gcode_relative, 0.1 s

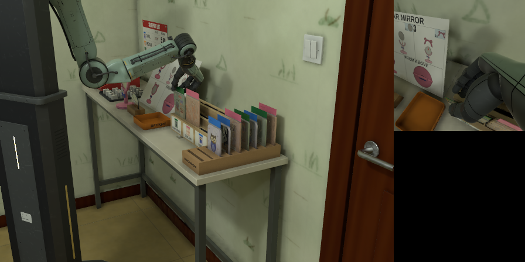R 498 -217 1028, 9 60 -79, 87 -43 -23, 22, tips 18 28 149, 28 69 150, 6 69 150, -13 49 80. Base. Camera -1076 -1073 1472, 84 42 -34, 44 -90 -1

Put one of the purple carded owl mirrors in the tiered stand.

G91 G1 X-2.4 Y-2.2 Z12.0 A-0.2 B0.5 C0.0 S21.2
